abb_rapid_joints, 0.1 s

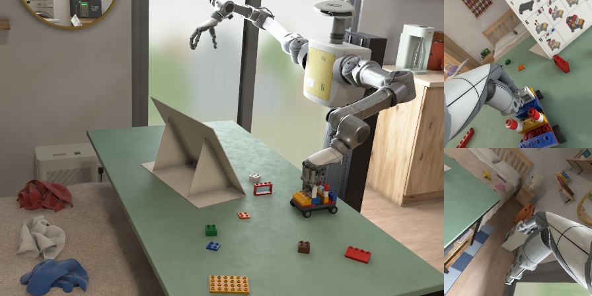R joints 63 105 -45 102 -82 69 -160, 509 -445 332, 0 0 -100, 100 0 0, 104, tips 9 -10 133, 25 112 135, 6 113 135, -11 113 131. L joints 41 92 -58 71 115 -34 -17, 583 746 80, 10 -3 -99, -99 -4 -10, 0, tips 18 -44 132, 18 -55 133, 7 -48 68, -11 -47 60. Torso joints 639. Base. Camera 1443 2004 749, -37 -86 -34, -92 38 6
T_ROB_R: MoveAbsJ [62.8,105.2,-44.7,102.4,-81.6,68.7,-159.9], vmax, fine, tool0;
T_ROB_R: g_MoveTo 103.7;
T_ROB_R: Set_thumb [8.8,-10.0,133.1];
T_ROB_R: Set_index [24.9,112.3,134.9];
T_ROB_R: Set_middle [6.5,112.7,135.3];
T_ROB_R: Set_ring [-11.4,113.1,131.3];
T_ROB_L: MoveAbsJ [41.4,91.6,-57.9,70.7,114.7,-33.9,-16.7], vmax, fine, tool0;
T_ROB_L: g_MoveTo 0.0;
T_ROB_L: Set_thumb [17.6,-43.6,131.6];
T_ROB_L: Set_index [18.4,-55.1,133.4];
T_ROB_L: Set_middle [7.2,-48.3,67.6];
T_ROB_L: Set_ring [-10.9,-46.9,60.2];
Set_torso [638.5];
Set_base [0.0,0.0,0.0];

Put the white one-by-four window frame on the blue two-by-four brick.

T_ROB_R: MoveAbsJ [63.0,105.0,-44.7,102.3,-81.8,69.0,-159.8], vmax, fine, tool0;
T_ROB_R: Set_thumb [8.8,-9.9,133.1];
T_ROB_R: Set_index [24.9,112.2,134.9];
T_ROB_R: Set_middle [6.5,112.7,135.4];
T_ROB_R: Set_ring [-11.4,113.0,131.4];
T_ROB_L: MoveAbsJ [41.1,91.0,-58.0,70.2,114.8,-33.7,-17.1], vmax, fine, tool0;
T_ROB_L: Set_thumb [20.6,-68.5,119.6];
T_ROB_L: Set_index [23.3,-30.6,119.5];
T_ROB_L: Set_ring [-10.9,-47.0,60.2];
